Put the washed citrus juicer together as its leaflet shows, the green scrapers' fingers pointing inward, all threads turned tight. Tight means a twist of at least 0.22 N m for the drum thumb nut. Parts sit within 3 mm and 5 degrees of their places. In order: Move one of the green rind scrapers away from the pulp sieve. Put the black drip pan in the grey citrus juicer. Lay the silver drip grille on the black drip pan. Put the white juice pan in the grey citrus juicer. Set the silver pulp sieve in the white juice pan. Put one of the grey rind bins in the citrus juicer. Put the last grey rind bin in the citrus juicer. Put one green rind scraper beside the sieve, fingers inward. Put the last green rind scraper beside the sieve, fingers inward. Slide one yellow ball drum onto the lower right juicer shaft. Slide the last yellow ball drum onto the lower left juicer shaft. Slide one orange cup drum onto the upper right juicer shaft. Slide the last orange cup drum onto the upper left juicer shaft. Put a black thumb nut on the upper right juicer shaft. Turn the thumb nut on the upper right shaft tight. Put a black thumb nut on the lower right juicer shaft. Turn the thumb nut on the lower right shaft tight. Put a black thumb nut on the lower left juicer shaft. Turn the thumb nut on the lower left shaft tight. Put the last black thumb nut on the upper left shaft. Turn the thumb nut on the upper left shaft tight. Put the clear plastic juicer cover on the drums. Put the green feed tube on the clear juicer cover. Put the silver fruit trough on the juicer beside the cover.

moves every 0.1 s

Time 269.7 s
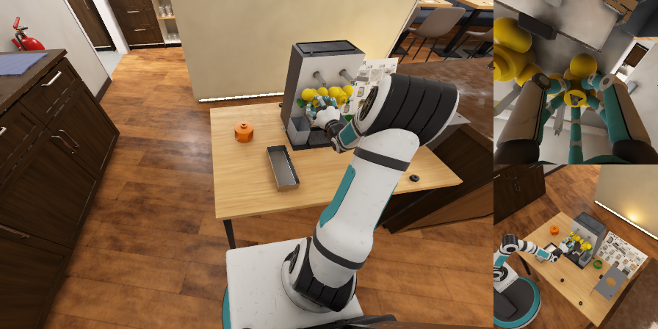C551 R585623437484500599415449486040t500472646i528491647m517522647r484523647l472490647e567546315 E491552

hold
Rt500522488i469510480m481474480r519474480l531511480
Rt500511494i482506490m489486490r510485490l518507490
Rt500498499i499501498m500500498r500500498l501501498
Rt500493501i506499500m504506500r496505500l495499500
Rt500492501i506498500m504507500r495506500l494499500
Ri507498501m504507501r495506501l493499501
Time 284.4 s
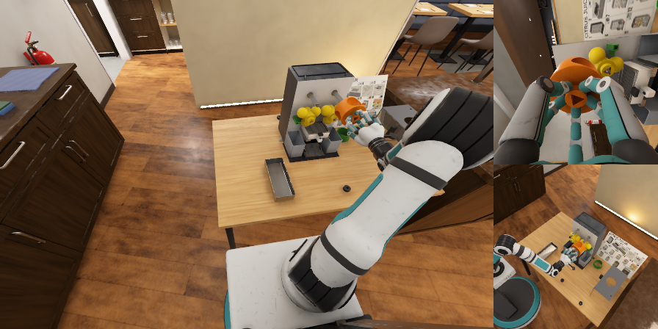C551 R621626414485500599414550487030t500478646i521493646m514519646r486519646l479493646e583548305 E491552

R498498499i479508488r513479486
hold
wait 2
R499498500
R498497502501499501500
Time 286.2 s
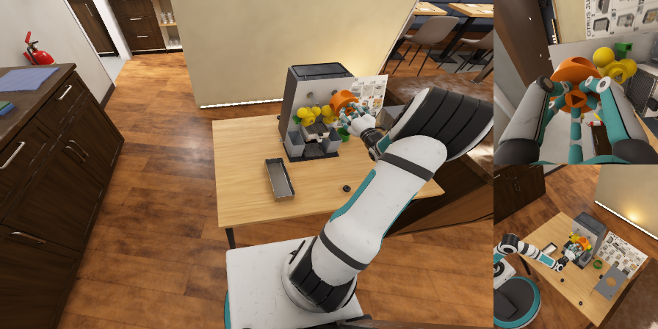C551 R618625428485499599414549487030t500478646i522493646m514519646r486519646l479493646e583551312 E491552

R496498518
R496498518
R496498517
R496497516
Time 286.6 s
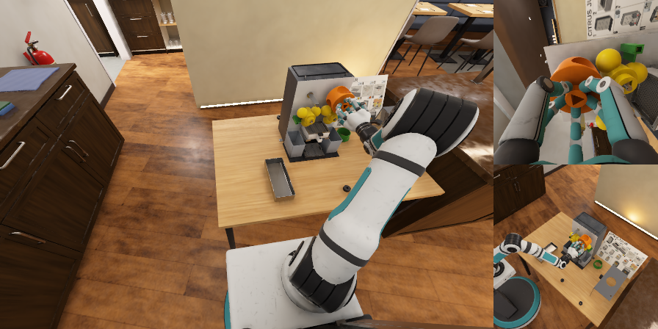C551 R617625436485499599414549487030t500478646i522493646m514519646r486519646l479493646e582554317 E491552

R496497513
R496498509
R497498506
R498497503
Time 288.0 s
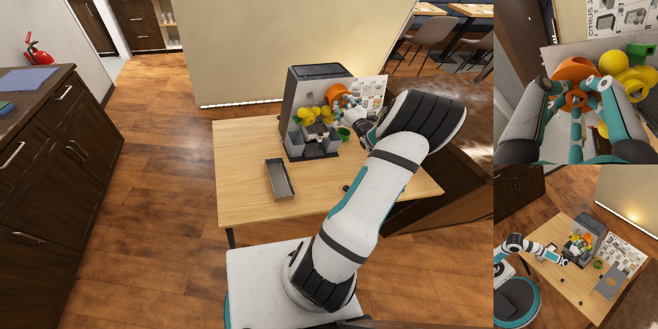C551 R616625442485499599414549487034t500476646i524492646m516520646r486521646l477493646e582556319 E491552

Rt500495500i504499500m502504500r496504500l495499500
R499498500t500489500i509497500m505509500r493508500l491497500
R499499500500500500500t500487501i512496501m507511501r491510501l491497501
R499499500t500488500i512496501m507511501r492510501
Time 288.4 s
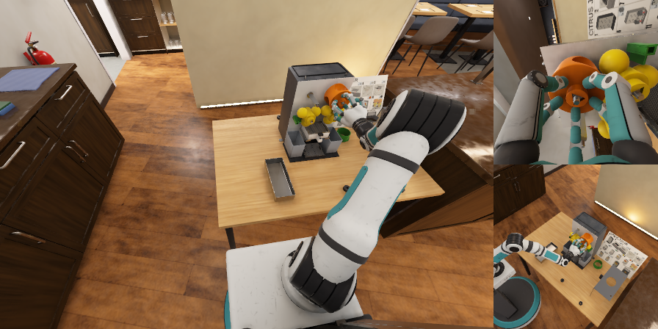C551 R616625442485499599414549487052t500466646i531490646m520527645r480527646l470490646e582556319 E491552

Rt500491500i509497501m506509501r494508501l496498501
Rt500496500i507498501l497499501
Rt500503501l497499501
Rt500505501i503499501m501502502
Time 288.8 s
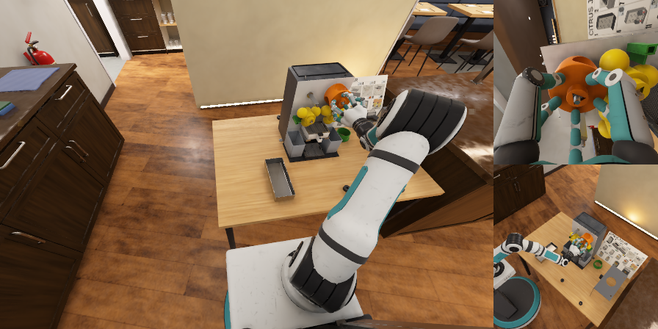C551 R616625442485499599414549487064t500462647i537488646m524533646r476533646l468490646e582556319 E491552

Ri502499501r500501501l497499500
Rt500501500i502499501m502503501r499502501l498499500
Rt500501500i497501501m499498501r502497501
R500500499i496501500m498496500r503496500l501500500
R501500495
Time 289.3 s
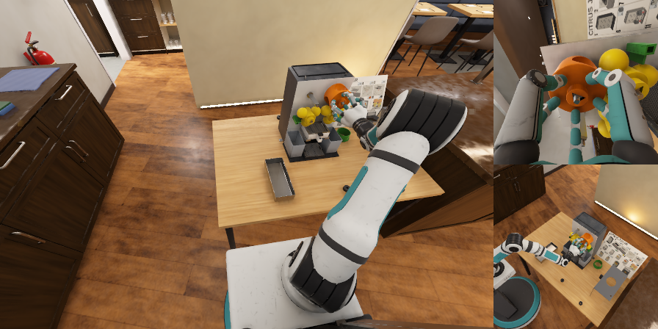C551 R616625442485499599414549487060t500464647i536488647m523532647r477532647l466489647e582556319 E491552

R502499487t500505498i494502498m496495498r504495498l506502498
R502499478500499499500t500501500i498501500m498498500r502498500l501500500
R498498471501497498500t500499500
R492499467501494496500
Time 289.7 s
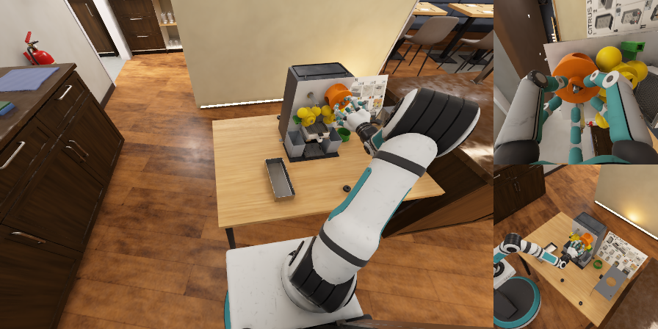C551 R616625433483499599415551486053t500466646i533489646m520528646r479528647l468489646e582553315 E491552

R482499469500491492500t500499500
R469499474500487489500l499500500
R457499481500483487500
R448499488500481486500
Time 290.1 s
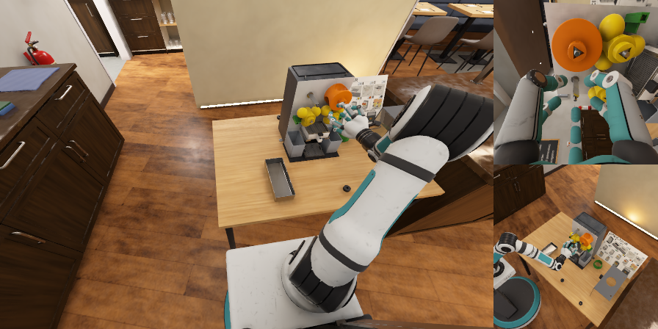C551 R603625422465503594428563471054t500465646i533489647m520528647r480528647l467489646e580549310 E491552

R443499494501480486500
R442499499501480486500
R442499502502480486500
R442498503502480486500
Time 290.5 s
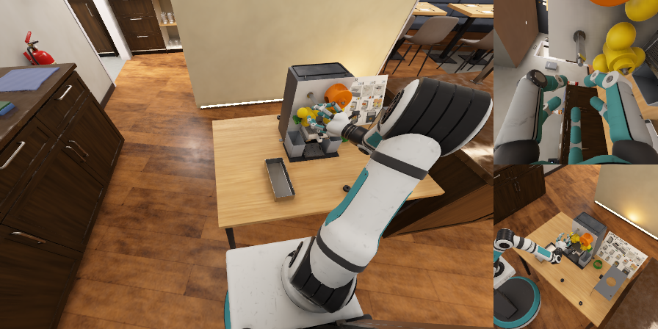C551 R577625421441511580454577455054t500465646i533489647m520528647r480528647l467489646e574546311 E491552

R442499505503479487500
R442499506504479487500
R443499507504479487500
R443498507504479488500
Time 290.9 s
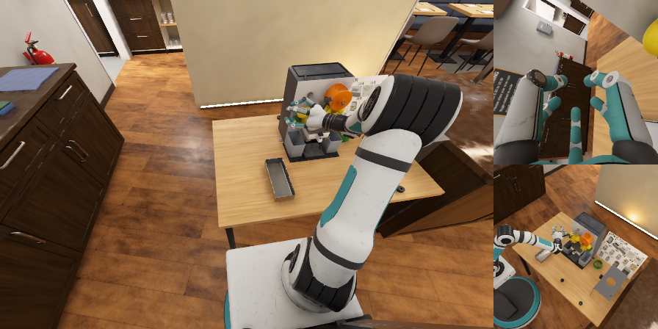C551 R551625423422522559486585450054t500465646i533489647m520528647r480528647l467489646e567546315 E491552

R443499506505479488500
R443499506506480488500
R442499506506480488500
R442500505506480489500
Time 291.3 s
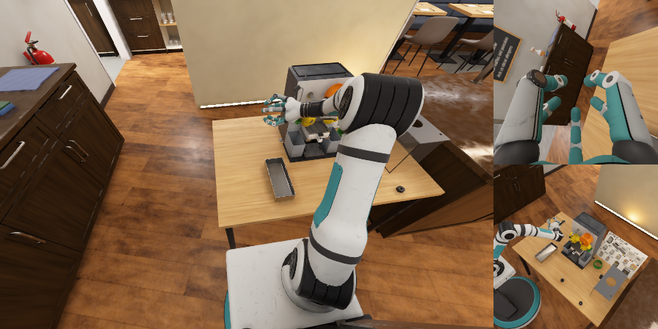C551 R525626426413534535518589458054t500465646i533489647m520528647r480528647l467489646e559549321 E491552

R443500504507480489500
R443500503508480489500
R446499502508482490500
R452500501507484491500
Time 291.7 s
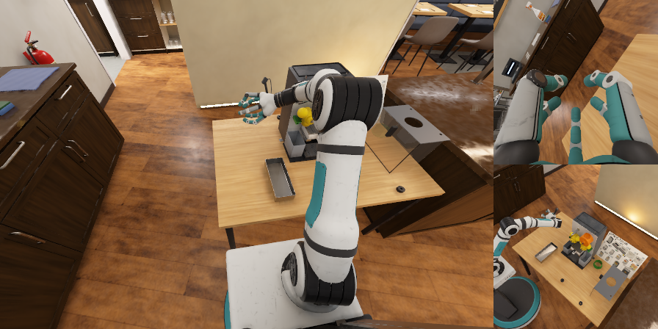C551 R502626427412545514540588474054t500465646i533489647m520528647r480528647l467489646e550553327 E491552

R461499500506487493500
R472499500505491495500
R484499499503495497500
R494499499
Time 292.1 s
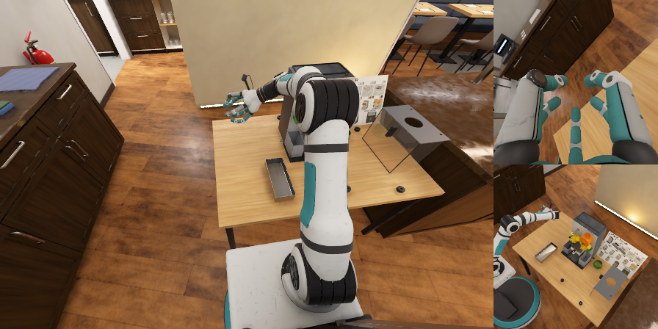C551 R487627427415553503553584490054t500465646i533489647m520528647r480528647l467489646e544556330 E491552

hold
hold
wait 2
R502499499
R503499499
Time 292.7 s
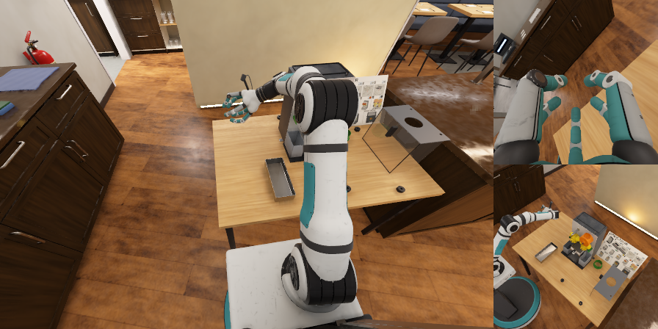C551 R486627427415553503553584490054t500465646i533489647m520528647r480528647l467489646e544556330 E491552

hold
hold
hold
B499501499
B498506496
